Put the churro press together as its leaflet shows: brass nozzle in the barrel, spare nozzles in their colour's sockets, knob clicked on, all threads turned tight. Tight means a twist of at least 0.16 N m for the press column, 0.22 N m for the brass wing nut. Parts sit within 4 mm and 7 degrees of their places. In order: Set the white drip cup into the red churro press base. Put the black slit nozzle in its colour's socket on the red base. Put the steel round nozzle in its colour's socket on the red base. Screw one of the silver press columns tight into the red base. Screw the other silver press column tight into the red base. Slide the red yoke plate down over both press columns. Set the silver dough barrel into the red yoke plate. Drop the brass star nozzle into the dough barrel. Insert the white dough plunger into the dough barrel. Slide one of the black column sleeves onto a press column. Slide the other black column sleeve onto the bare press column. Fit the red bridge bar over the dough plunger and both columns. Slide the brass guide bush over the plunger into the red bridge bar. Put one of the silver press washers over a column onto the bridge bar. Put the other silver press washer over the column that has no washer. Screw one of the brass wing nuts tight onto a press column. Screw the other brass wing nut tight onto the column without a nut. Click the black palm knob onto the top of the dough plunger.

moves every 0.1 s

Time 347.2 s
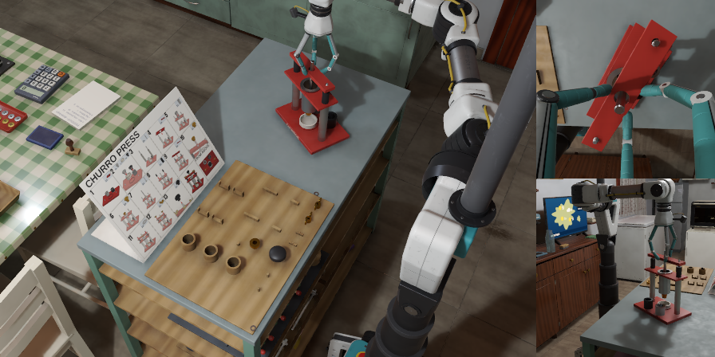C552 R537804591496600496587505550040t500472699i523515698m480515698e621736557

hold
R501499498
hold
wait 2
R501501498
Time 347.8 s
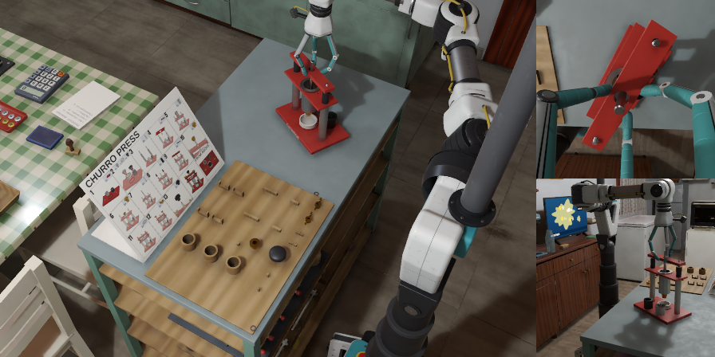C552 R537804591496600496587505550040t500472699i523515698m480515698e621736557

R501504498
R501505498
R500504498
R500502498
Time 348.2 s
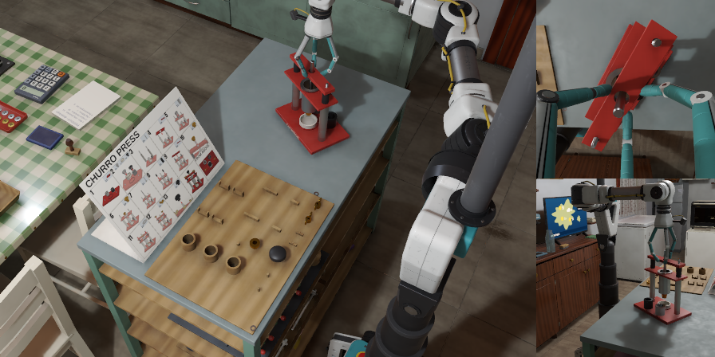C552 R537806591496600496587505550040t500472699i523515698m480515698e621737557

hold
hold
Rt500523493i497492499m505491498
Rt500508498i500495499m500495499
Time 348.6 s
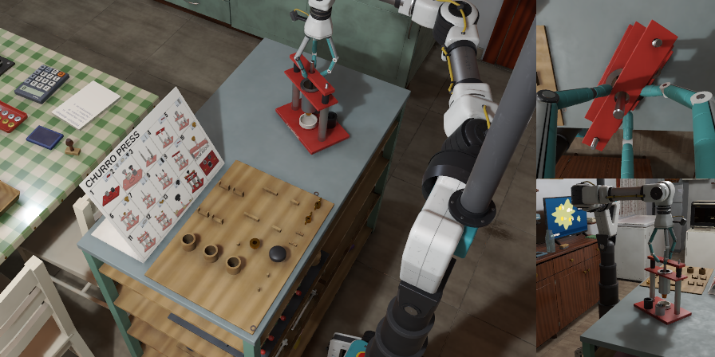C552 R537807591496600496587505550041t500473699i522516698m480516698e621737557

Rt500499500i501500500m499500500
Rt500498500i502499500m498499500
R501499498t500498500i503500500m498500500
Rt500498500i503500500m497500500
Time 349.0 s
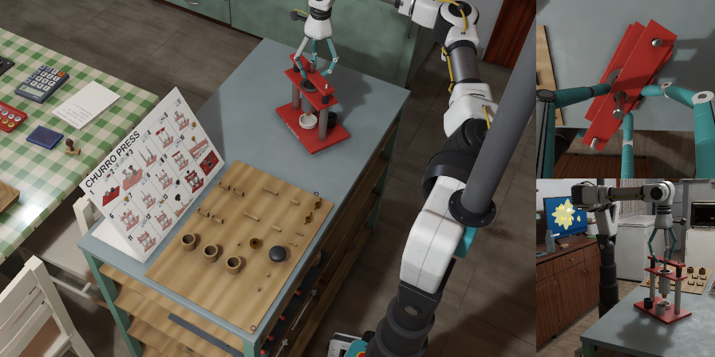C552 R537807591496600496587505550046t500469700i524517698m478517698e621737557

Rt500494500i506502501m494502501
Rt500491500i510504501m490503501
Rt500493500i508503501m491503501
Rt500497500i504501501m494501501
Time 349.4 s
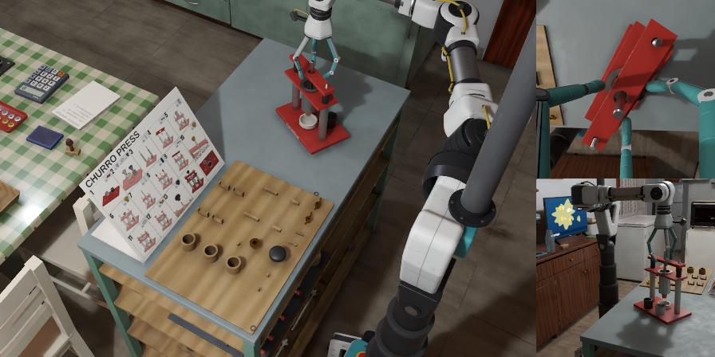C552 R537807591496600496587505550065t500460700i534520699m468520699e621737557

R500497498
R500490498
R500480499
R501470498e497489499
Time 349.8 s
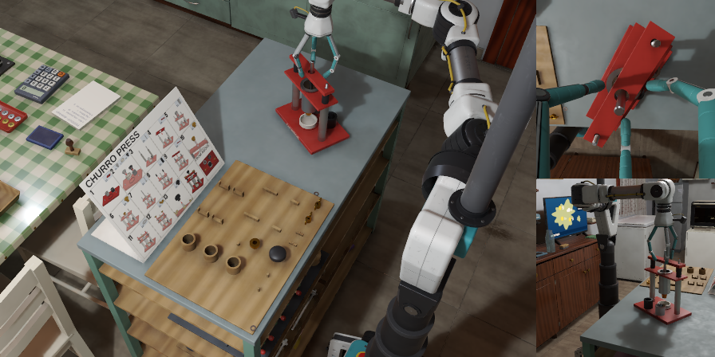C552 R537804591496600496587505550066t500460700i534520699m466520699e621737557

R501464498t500503500i498499500m502498500
R500461497t500509500i493496500m507496500
R499460495t500502500i498498500m503498500
R491465482501498500500t500509498i488493498m512493498
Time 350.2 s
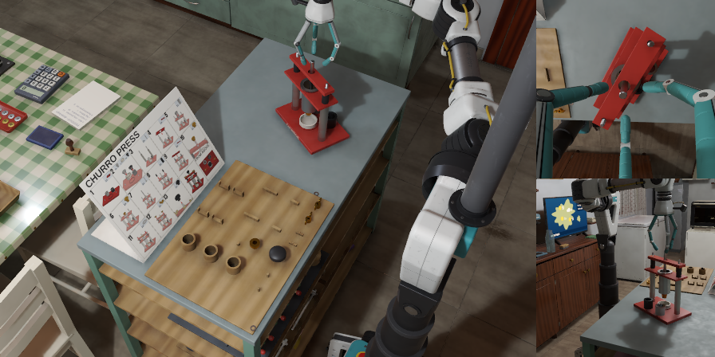C552 R537792591496600496587505550055t500466700i530517699m471517699e620732556

R482474467501496499500t500505500i497498500m503498500
R474492452501495499500i497498501m502499501
R469510444501496499500t500505499i494496499m507496499
R467523441500496499500t500501500i499500500m500500501e483502500
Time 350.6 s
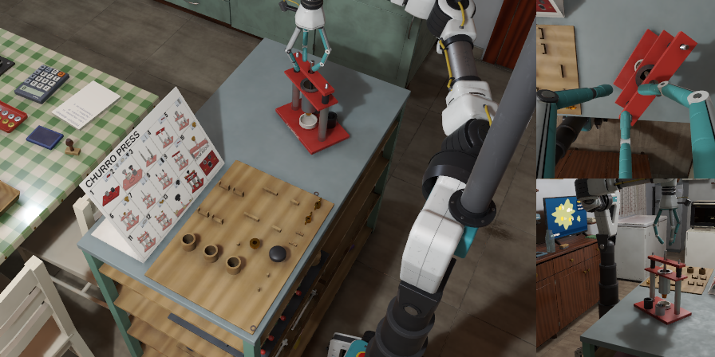C552 R528790577497600498584504554036t500474698i521512699m480512699e616730556

R467528441500496500500m498501500e481502500
R468530440500496500500
R468531439500497500500t500499500
R469531439500497500500
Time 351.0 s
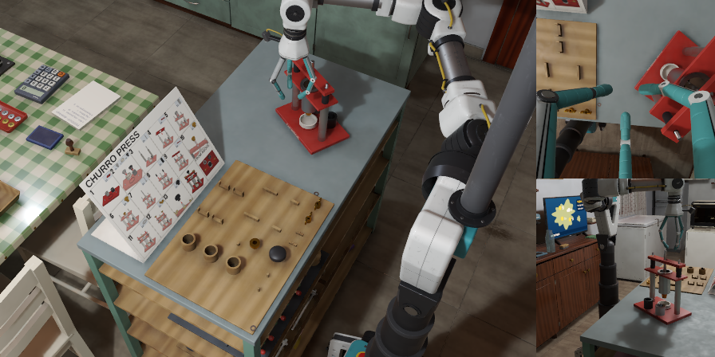C552 R517800558498600498582503557043t500472699i524514699m476514699e609731556

R470531439500496500500
R472530438500496500500e467504496
R474530437500496500500
R476530435500497500500
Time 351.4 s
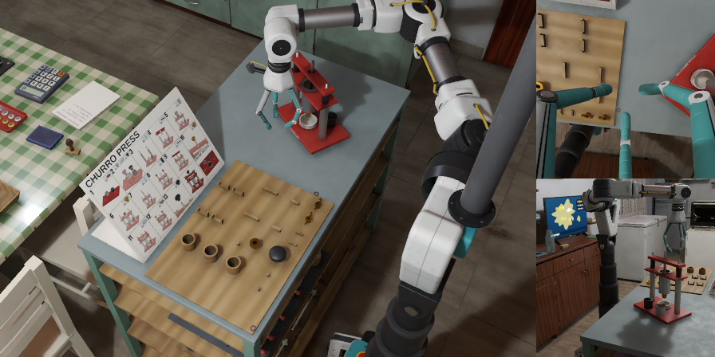C552 R508810538499600498579502561043t500472699i524514699m476514699e598732555

R479531435500496500500
R481531434500496500500
R483531434500496500500e462506489
R485530434500497500500e461506487
